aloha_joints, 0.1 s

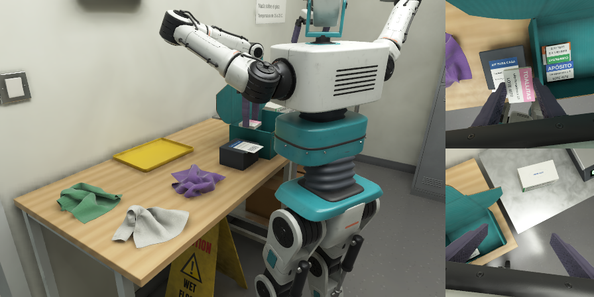R joints -11 136 37 103 124 -81 45, 448 -301 400, 34 -6 -94, -17 -99 0, 128. L joints 119 28 -108 126 109 -73 115, 314 83 163, 0 1 -100, 41 -91 -1, 54. Torso joints 399. Base. Camera -642 752 536, 80 -46 -38, -50 -87 -1
[2.082, 0.485, -1.892, 2.199, 1.909, -1.273, 2.012, 0.43, -0.190, 2.381, 0.644, 1.790, 2.172, -1.417, 0.789, 1.00, 0.399, 0.000, 0.000, 0.000]

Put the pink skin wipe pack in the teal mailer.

[2.054, 0.338, -1.874, 2.061, 1.927, -1.257, 2.038, 0.41, -0.190, 2.380, 0.645, 1.790, 2.173, -1.416, 0.789, 1.00, 0.399, 0.000, 0.000, 0.000]
